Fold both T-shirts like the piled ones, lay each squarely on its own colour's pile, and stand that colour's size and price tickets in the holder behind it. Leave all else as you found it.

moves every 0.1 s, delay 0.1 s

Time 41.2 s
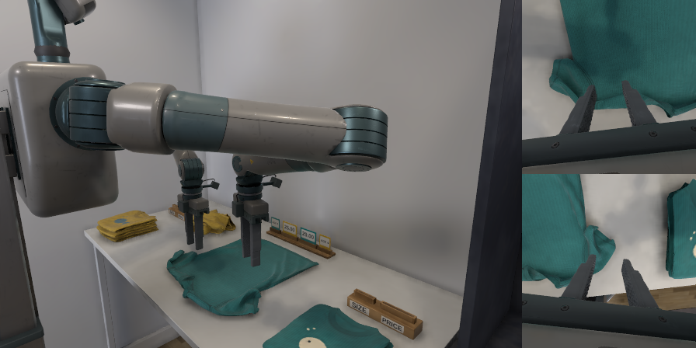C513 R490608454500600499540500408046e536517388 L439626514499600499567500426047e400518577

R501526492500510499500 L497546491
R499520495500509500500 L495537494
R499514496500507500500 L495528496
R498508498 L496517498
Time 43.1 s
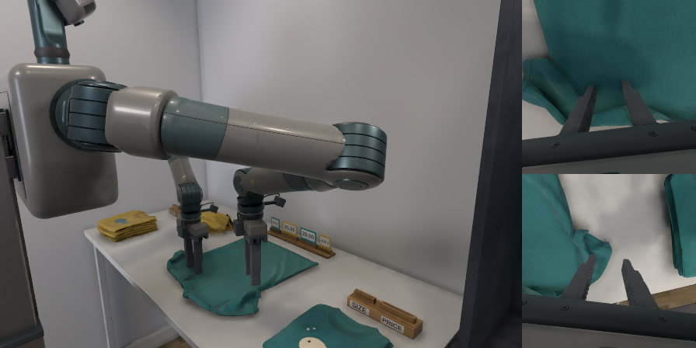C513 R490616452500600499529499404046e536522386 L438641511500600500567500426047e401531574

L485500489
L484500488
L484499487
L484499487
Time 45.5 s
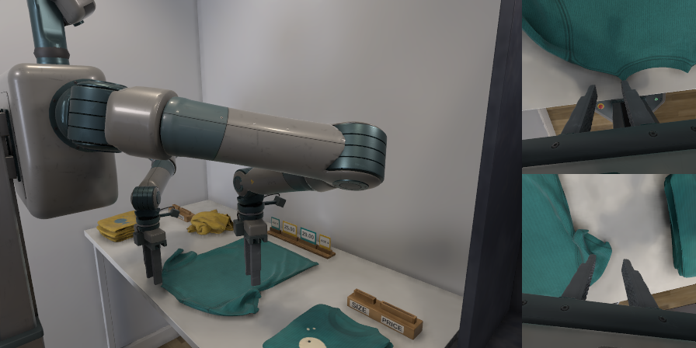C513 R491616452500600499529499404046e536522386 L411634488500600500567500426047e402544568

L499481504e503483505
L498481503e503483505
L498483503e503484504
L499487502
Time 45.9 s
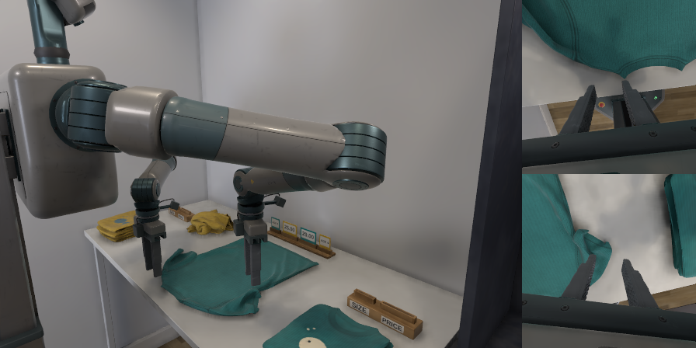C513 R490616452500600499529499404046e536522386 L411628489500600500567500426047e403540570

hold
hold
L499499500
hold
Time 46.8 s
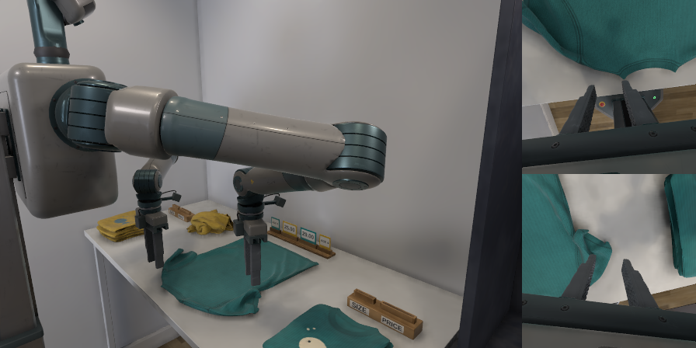C513 R490616452500600499529499404046e536522386 L416620492500600500567500426047e404532572

L528456519
L529453520e497443513
L530452520e496441511
L530451520
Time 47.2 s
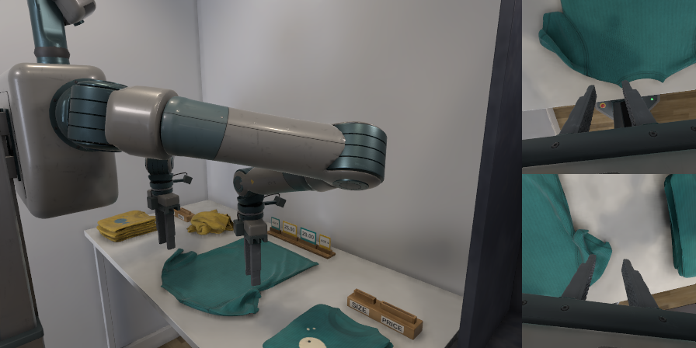C513 R490616452500600499529499404046e536522386 L424607498500600500567500426047e404515576

L530452519
L528454519
L526458518
L523462515
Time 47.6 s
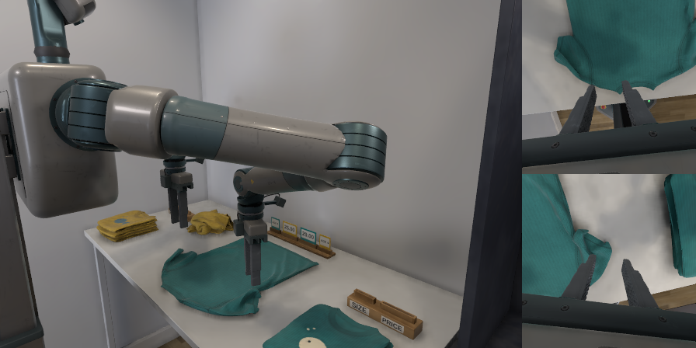C513 R490616452500600499529499404046e536522386 L433593504500600500567500426047e401500578

L516473511
hold
hold
hold
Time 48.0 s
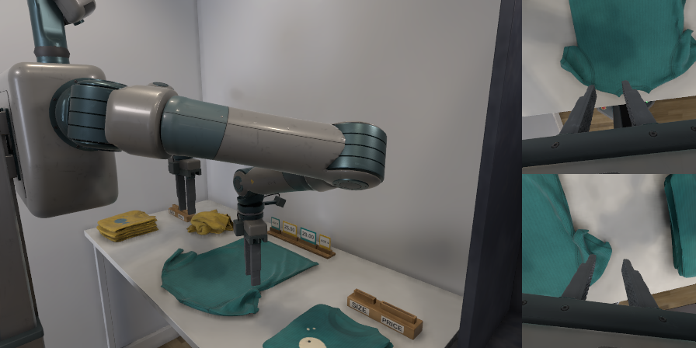C513 R490616452500600499529499404046e536522386 L437586507500600500567500426047e399494579

hold
hold
R499499500500498500500 L507501502501500499500
R499500500500496500500 L516503504501500498497e505499497
R499501500500493499500 L527505506502500497500
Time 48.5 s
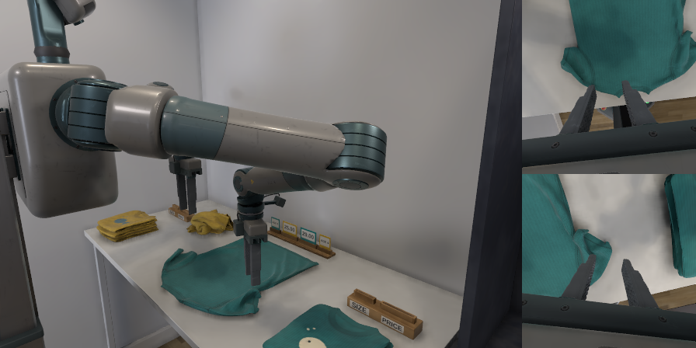C513 R490616452500600499531499405046e536522386 L439587508501600501567500426044e400494578

R499502500500491499500 L534506508503501496500
R498502500500489500500 L540507509504501495500
R498502500500487500500 L545507510504500495497
R498503500501486500500 L550508512505500494500
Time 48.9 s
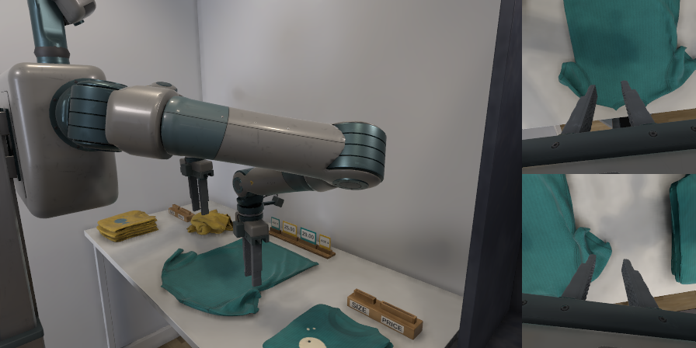C513 R490617452500600499541499409046e536522387 L451589511504600504567500425041e404495576

R498503500501484500500 L555509513505500493500
R498503500500483500500 L559510514506500493500e524506483
R499503500500482500500e501496506 L563511515506500492496e525506482
R499504501500482500500 L566511515506500492500
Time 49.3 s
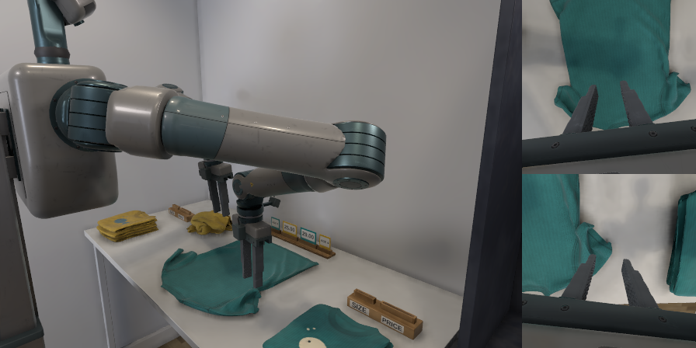C513 R490619452500600500557500418046e536522387 L469593516511599510567501425037e412497571

R499504501500481500500 L568511515506500491500
R498505501500481500500 L568516512506500491500
R498505501500480500500 L567521508507500491500
R497506501500481500500 L564528503507500492500
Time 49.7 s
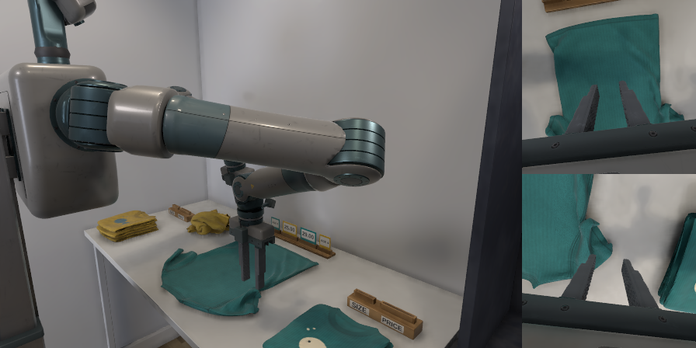C513 R490620453500600500572500431046e536521389 L490597521518597517567500426037e421501565

R497506501500481500500 L562533499507501492500
R497506501501481500500 L560535496506501492500
R497506501500482500500 L558535495506500491500
R497506502500483500500 L555534494506500492500
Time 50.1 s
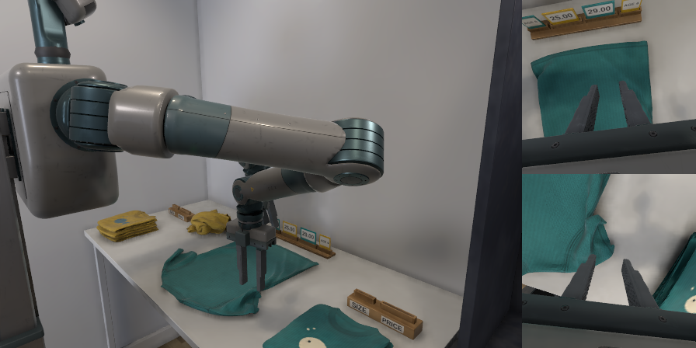C513 R490623453500600500585500448046e536521390 L510608521525594524567501425037e431510554

R497506502500484499500 L553533494505500492500
R498506502500484499500 L549530495505500493500
R498506501500485500500 L546528495505500493500
R498505501500487500500e501497507 L541525496504501493500
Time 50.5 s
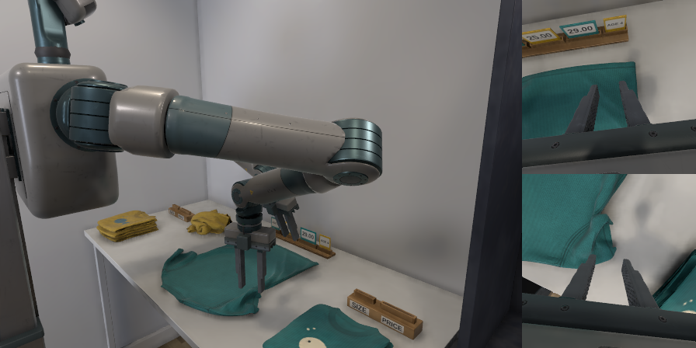C513 R489625453500600500593500463046e536521393 L526618520531590529567501426037e439520541

R498504501500489500500 L537523496504501494500
R497503501500490500500 L531519497503501495500
R497502501500492500500 L525516497503500496500
R498501501500494500500 L517510498
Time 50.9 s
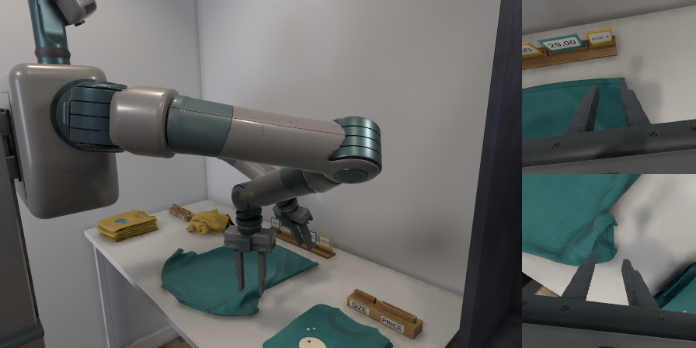C513 R489626454500600500597500474046e536520395 L537625520536588532566501425037e444528531

hold
R498500500
hold
L498499499500500499500
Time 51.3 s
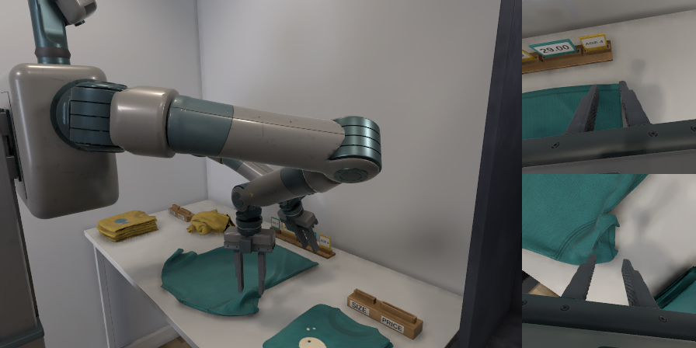C513 R489627454500600500597500477046e536520395 L540627520537587533567501425037e445530528

R499499500
hold
hold
R499505500 L498504500
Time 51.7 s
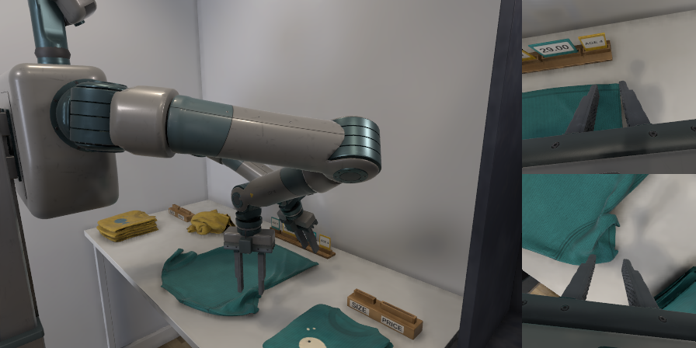C513 R489627454500600500597500477046e536520395 L540627519537587533567500425037e445530528

R498511501 L498509501
R498518501 L498516501
R498522502 L498519501
R498524502 L497521501
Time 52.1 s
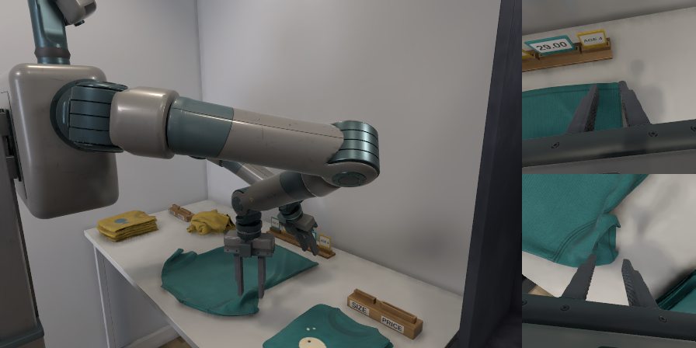C513 R489631454500600500597500477046e536524396 L540631520537587533567500425037e445533526

R498525502 L497521501
R498524502 L497519501500500499500
R498521501 L497517501
R498514501 L497512501
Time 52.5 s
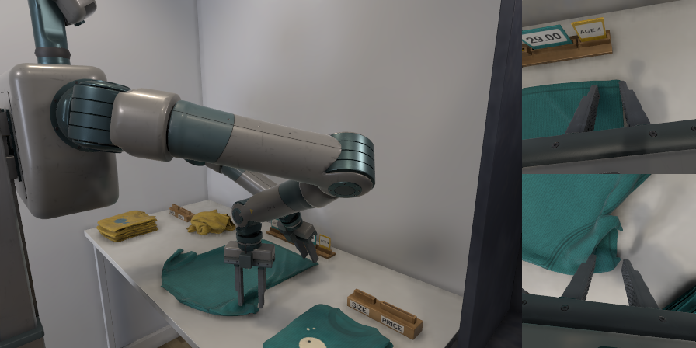C513 R489639455500600500597500477046e535529398 L539638520537587533567500426037e444538524

hold
L498501500
R499500500500500499497
R499499500500500499509
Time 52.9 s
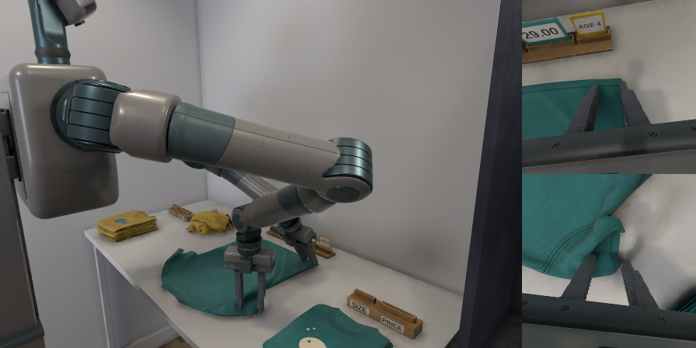C513 R489641455500600500597500477046e534530398 L539640520538586533567500425037e444539523

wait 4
L499499500
R498500500 L499500501
R498501500 L499501501
R499502500 L499502501
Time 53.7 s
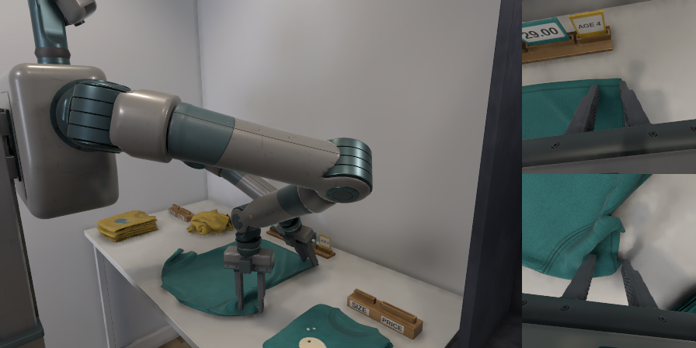C513 R489641455501600500597500477045e534531398 L539640520538586533567500426037e444539523

R499503500 L500502501
R499503500 L500502501
R498503500 L500502501500500500497
R499502500 L500502501500500500509
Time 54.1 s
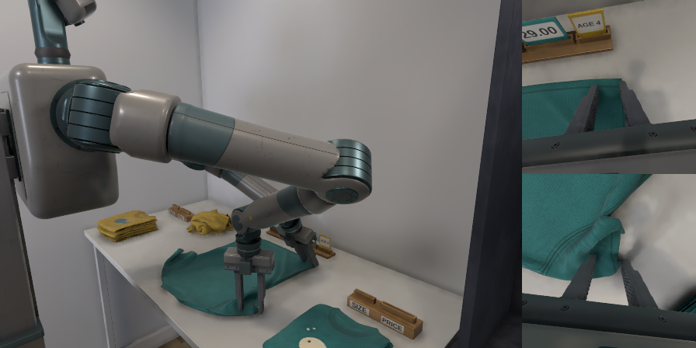C513 R489642455501600500597500477045e534531398 L540641520537586533567500425034e444540522

R499502500500500500490 L499502502500500500495
R499502500500500500490
R499502500499500500490 L498502503500500500490
R500502500499500500496 L497502503
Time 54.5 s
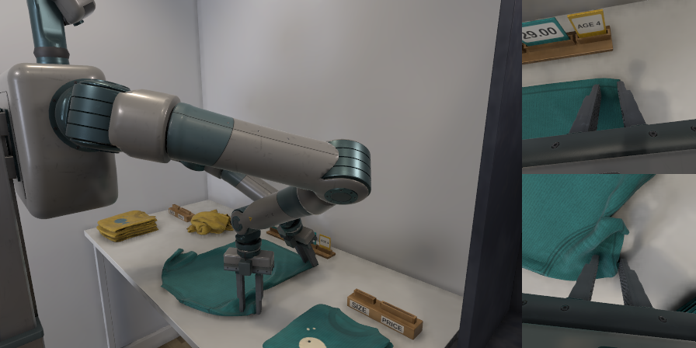C513 R488642455500600501597500477029e534531398 L540641521537586534567500426026e444540522

R500501499499500500496 L497502503500500500492
L496502504
R499502500500500499490 L496502503499500500496
R499502500500500499490 L496502504
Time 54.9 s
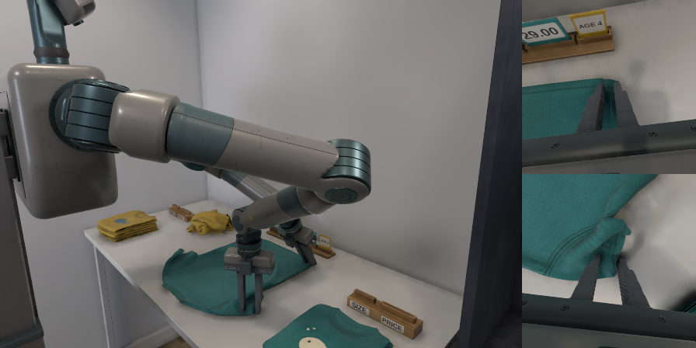C513 R488642455500600500597500477031e534531398 L539641521537586534567500425014e444540523

R499502500500500499490 L496502504499500500495
R500501499500500499490 L496502504
R500501499500500500490 L496502503500500500497
R500502499500500500494 L496502504
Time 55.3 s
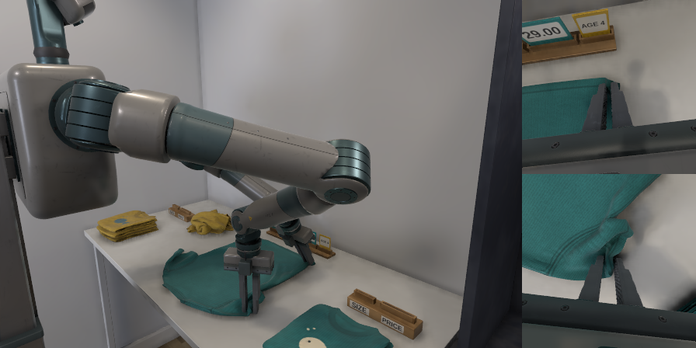C513 R488642455500600501597500477012e534531398 L538641522538587533567500425004e443540524

R500502499499500500494 L496503504
L496503504
L496503504
R500501499500500499500 L496502503
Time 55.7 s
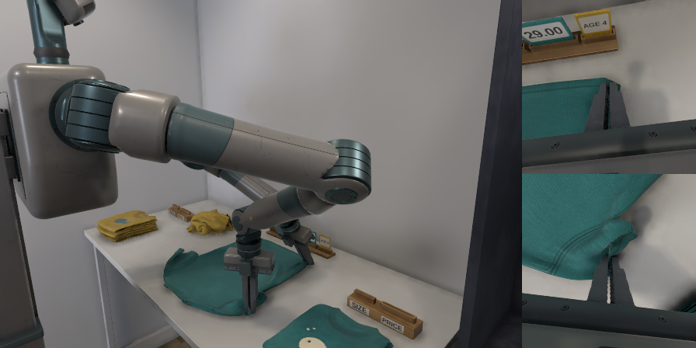C513 R488642455500600500597501477005e534531398 L538641523538586533567500425004e443540525

hold
R500502499 L497503502
hold
hold
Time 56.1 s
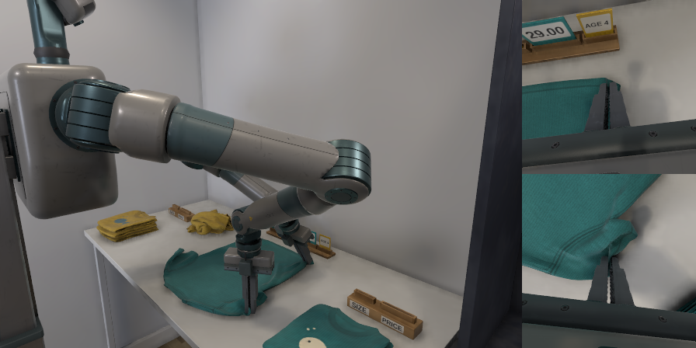C513 R488642455500600501597500477005e534531398 L538641523538586533567500425004e443540525

R499495500499502499500 L497501502499500500500
R498487501499504498500 L497498502498500499500
R497480502498506498500 L497495502497500499500
R496474504498507497500 L497493502496500498500
R495472505498508497500 L496490502496500498500
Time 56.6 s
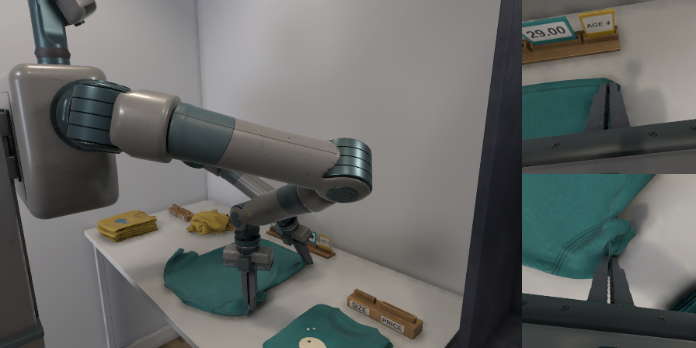C513 R488638455502600499596498472005e534530399 L537640524539587531566497425004e442539528

R492471506499508497500 L496489503496500498500
R491471507499509497500 L496488502496500498500
R490471508499509497500 L496489503496500497500
R488471510499510497500 L495489504495500497500
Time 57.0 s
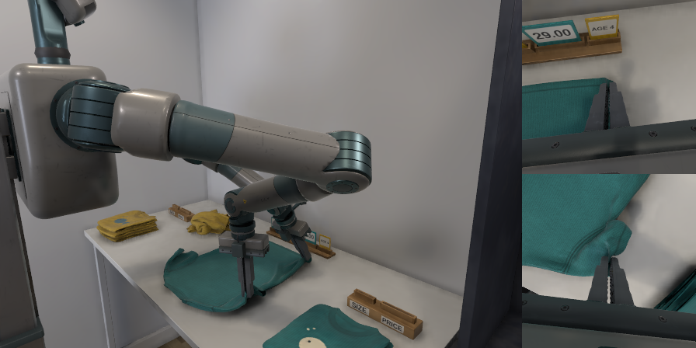C513 R486629457505600498593495463005e535527402 L537637524541587528566493426004e440536533

R486472512499510497500 L494489505495500497500
R484472515499510497500 L493489507495500497500
R482472517498510497500 L492489506495500497500
R480474519498510497500e496491539 L492490507495500497500
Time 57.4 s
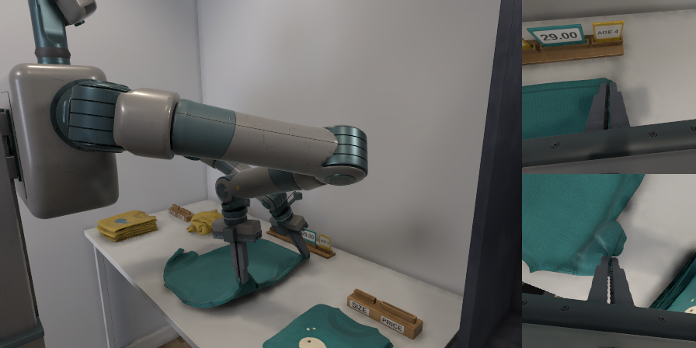C513 R481620461508600496588491453005e534524410 L535634526544587523566486426004e437534540

R478476520498511497500 L491490507495500497500
R476477522499511497500 L491491509495500497500
R475479523499511496500 L490491509495500497500
R473482525499511496500 L490492509494501497500
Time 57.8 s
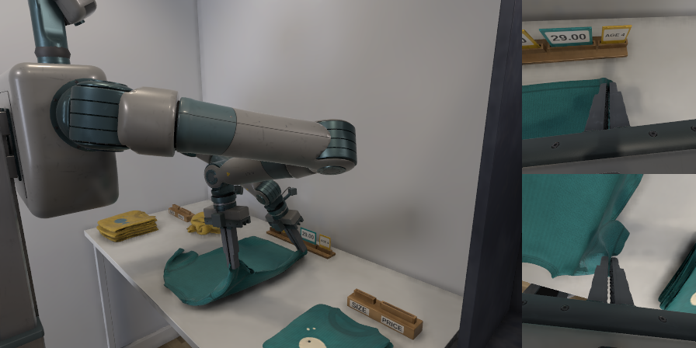C513 R475613468510599494582488444005e532522423 L533631528547586519566480427004e433532546

R472486526499511496500 L489493510494501497500
R471490527499512497500 L489494511494501497500
R471493527499512497500 L489495510494500496500
R471497528499512497500 L489496511495500496500
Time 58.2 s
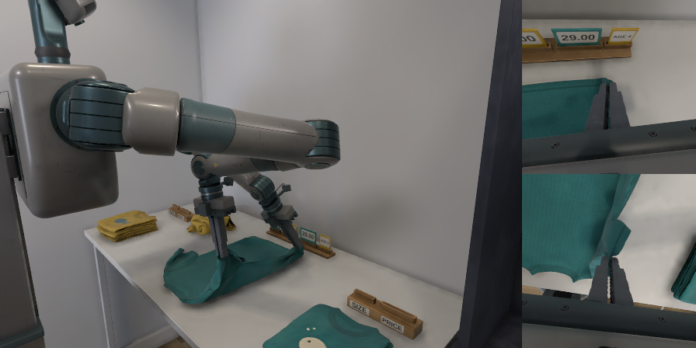C513 R466609476513599491573484434005e526524438 L530630532550586513564474428004e427531553

R470500528499511496500 L489498509495500496500
R471504527499511496500 L489499510495500497500
R471508526499512496500 L489501510494500497500
R473511525499512497500 L489502510494501497500
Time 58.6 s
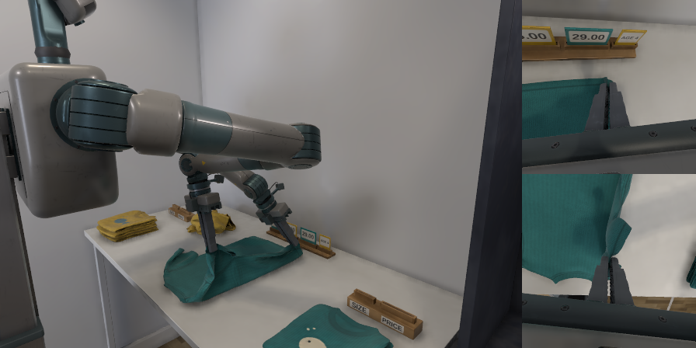C513 R455611485516598487562480424005e518527452 L526630535554584508563466430004e422532559

R474514524499512497500 L490503509494501496500
R476517523499511497500 L491504508495501496500
R478520520499511496500 L492505507495500496500
R480523518499511496500 L492505506495500497500
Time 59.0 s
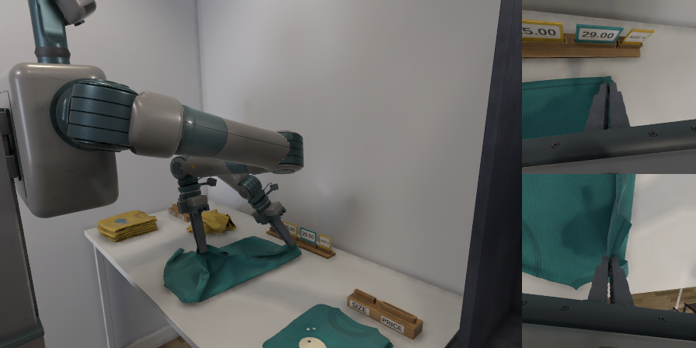C513 R449615491518597484553477418004e509533461 L524631538557582503561460431004e416534563

R482525516500511497500 L493506506495500497500
R485526514500510497500 L494507504495500497500
R487526512500510497500 L494508504495500497500
R489526510500509497500 L496508503495500497500
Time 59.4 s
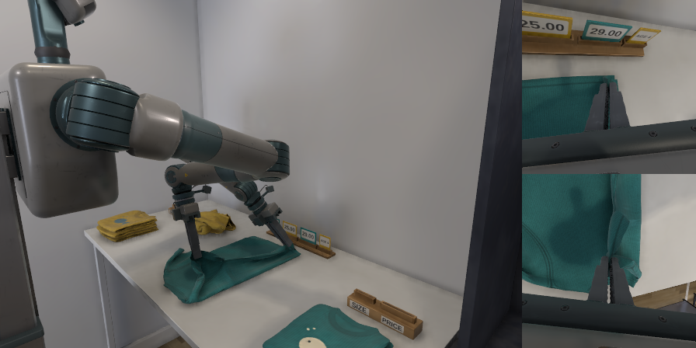C513 R444624496519596481542474413004e501539467 L522633540559580499560455434004e412537565

R490527507500509497500 L497507502496500497500
R493527505500509497500 L497507502496500498500
R495526504500508498500 L497507500496500498500
R496525503500508498500 L498507500496500498500
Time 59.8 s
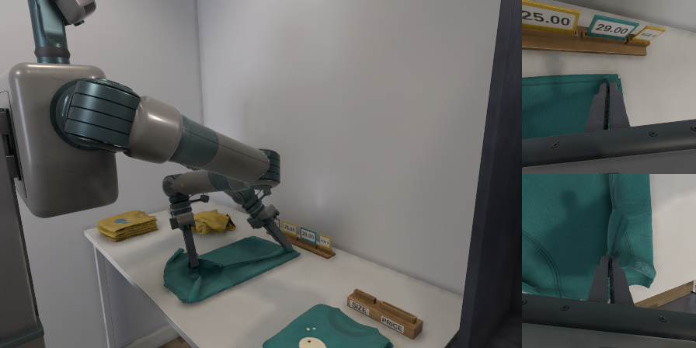C513 R441632499520596478533473410004e496545468 L521636541562579495558450436004e409540566

R496522502499507498500 L498507499497501498500
R498516501
R499508500500503499500 L499502499499500499500
hold
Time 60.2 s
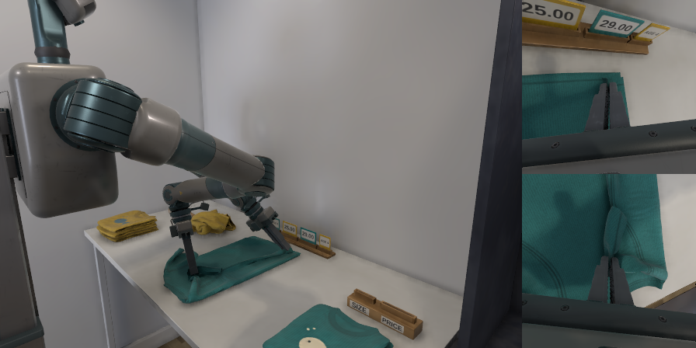C513 R440638499520595476526471408004e493549469 L521638541563577492557447437004e408541566

hold
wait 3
R500500499
R501500498 L500499497
hold
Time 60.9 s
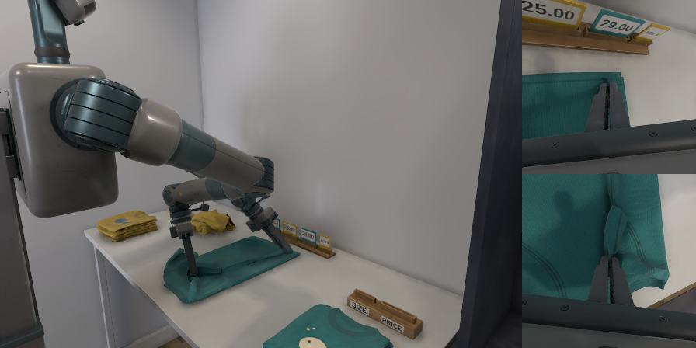C513 R440639499520595476526472408004e493550469 L521638541563577492557447437004e408542566

R500499498
hold
hold
R500497497 L499499499
R501496495
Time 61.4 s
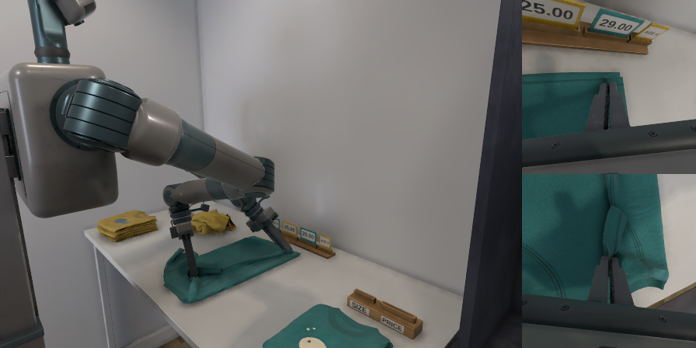C513 R440638499520595476526472408004e493549468 L521638540563577492557447437004e408542566

R501494492
R501493491
R501492490
R502493489500500499500
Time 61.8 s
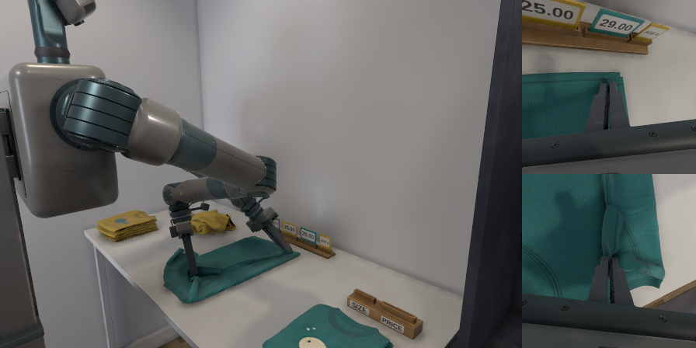C513 R441637497520595477526472408004e495549468 L521638541563577492557447437004e408542566

R502496489
R502500489
R501503490
R501504491
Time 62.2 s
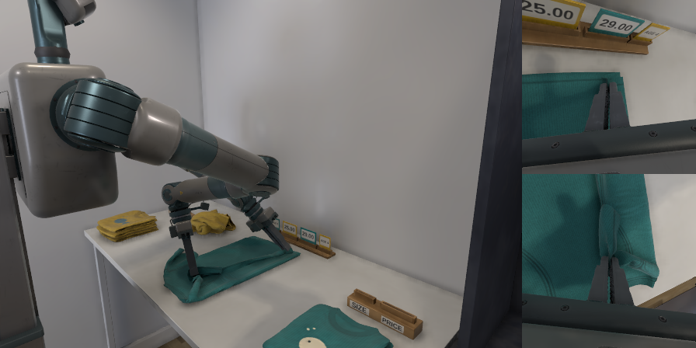C513 R442636494521595477526471408004e496548466 L521638541563577492557447437004e408542566

hold
R500502496
hold
R500500498
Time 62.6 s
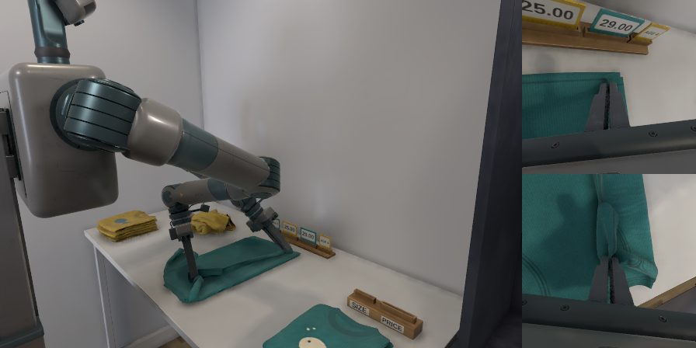C513 R442637492521595477526471408004e496549465 L521638541563577492557447437004e408542566

hold
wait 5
R499500500503500502505 L498498499503500502505
R498500502506500504513 L498497499506500504512
R498500503508500506500 L498496500508501506500
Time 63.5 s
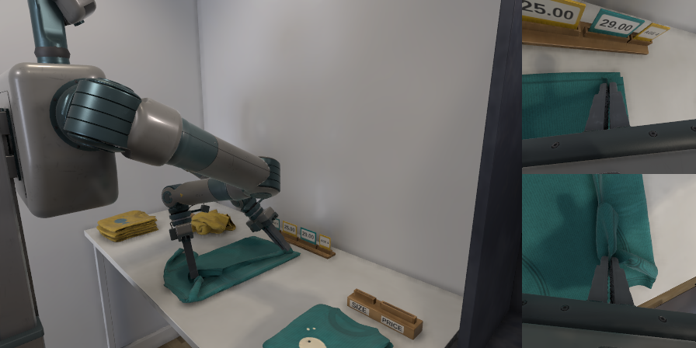C513 R442637493520596478526474407017e498549464 L520638541562578494558449436016e409541566

R497500503508500507500 L497496500510501507500
R497500504507500506500 L496497503510500508500
R496500506506500505500 L494499504510500508500
R496501507505500504500 L494500506510500508500
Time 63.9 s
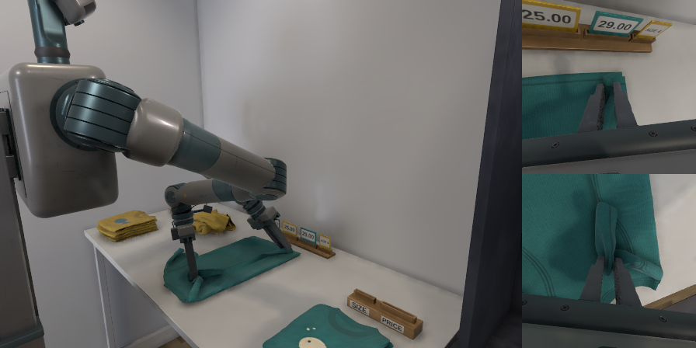C513 R441638494514598485528482406017e501549460 L520637541556583501561459432016e413537564

R497501508505500504504 L493501507510500508503
R497501508505500504500 L493501507510500509500
R497501508505500504500 L493501506510500509504
R497501509505500504500 L492501508511500509500
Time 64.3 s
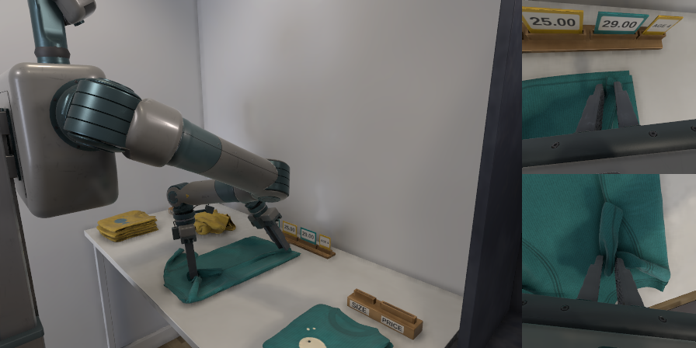C513 R440638497509599490528488405021e503550458 L518638543549587509564472428020e418534562

R496501510505500504500 L491500509511500509500
R496500512505500504500 L488500512511500509500
R495500513505500504500 L486500515510499508500
R495499514505500505500 L485499516510500508500e512491492
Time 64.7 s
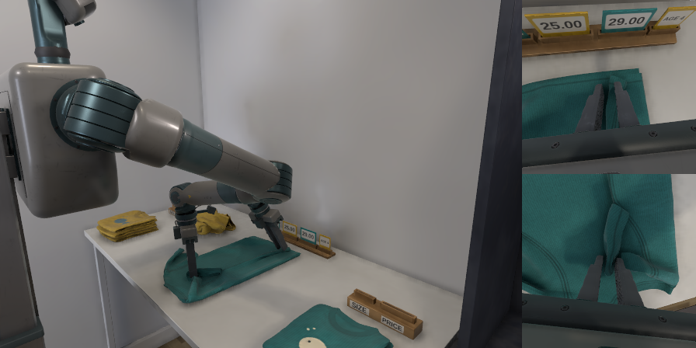C513 R439639500504600496529495404021e504551457 L515638547539590520566488426020e422531559

R495498514505500504503 L484499516510500508503
R496493511504499503500 L487494512507500507500
R498488507503498502500 L490489507503500506503
R499483504501497501500 L493484504500500504500
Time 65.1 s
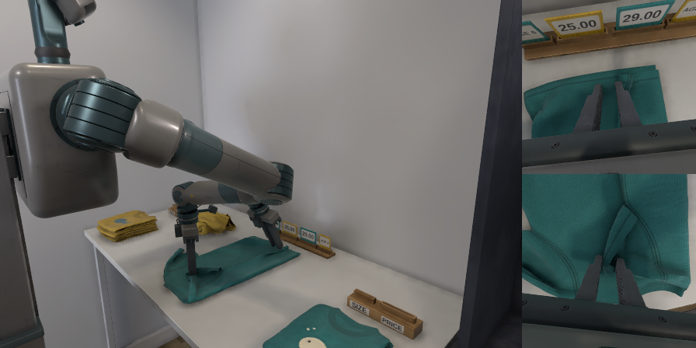C513 R438638504500600500529500404024e504550456 L511638551532591527566499425024e424527558

R499481502501497500500 L493482502499500503500
R499480502500497500500 L494482502498500503500
R499481501500497500504 L494482502498500503504
R500481501500497500500 L494483501498500503500
